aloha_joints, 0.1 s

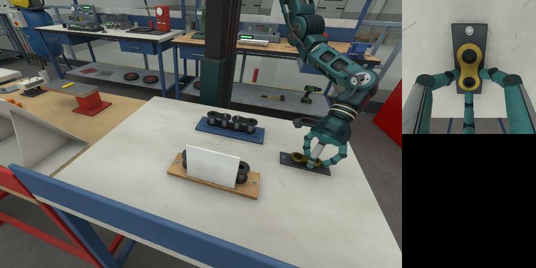R joints 41 37 40 -41 -65 -99, 422 -382 28, 0 0 -100, 31 95 0, 45, tips 0 -29 152, 27 16 152, -28 16 152. Torso joints 829. Base. Camera 313 -929 441, -40 69 -61, 86 51 2
[0.712, 0.647, 0.698, -0.711, -1.142, -1.735, 0.30, 0.000, -0.029, 0.152, 0.027, 0.016, 0.152, -0.028, 0.016, 0.152, 0.829, 0.000, 0.000, 0.000]

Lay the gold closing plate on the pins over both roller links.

[0.712, 0.647, 0.699, -0.712, -1.142, -1.734, 0.26, 0.000, -0.029, 0.153, 0.023, 0.013, 0.152, -0.024, 0.014, 0.152, 0.828, 0.000, 0.000, 0.000]
